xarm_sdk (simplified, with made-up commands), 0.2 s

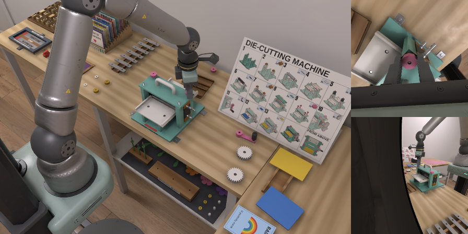R 516 -90 144, 0 0 -100, -70 -71 0, 26. Camera -168 -634 981, 50 45 -74, 63 -78 -5
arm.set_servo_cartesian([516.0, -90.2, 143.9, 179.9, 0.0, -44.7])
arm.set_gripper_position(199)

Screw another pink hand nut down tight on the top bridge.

arm.set_servo_cartesian([515.5, -91.3, 144.0, 179.9, 0.0, -61.5])
arm.set_gripper_position(124)
